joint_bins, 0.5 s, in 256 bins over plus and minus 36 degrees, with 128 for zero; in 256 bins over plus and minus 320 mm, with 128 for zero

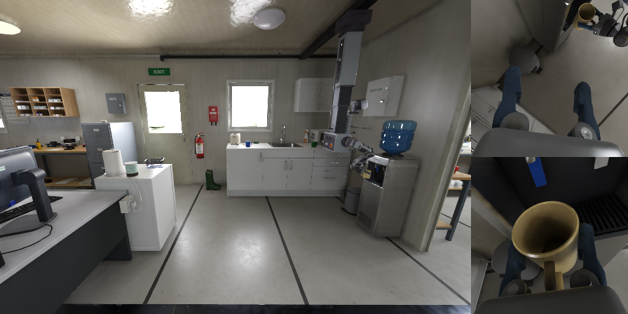R joints 69 -5 42 84 17 84 154, 404 -6 764, 93 5 -37, 6 -100 0, 71. L joints 156 -6 -56 121 -68 -30 113, 347 298 1087, 35 -38 -86, -85 -51 -12, 72. Torso joints 481. Base. Camera -1058 -2037 1425, -6 97 -24, 100 6 0

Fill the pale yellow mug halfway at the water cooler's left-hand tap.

128 128 126 107 105 108 106 220 128 128 128 128 128 129 127 255 128 128 128 128
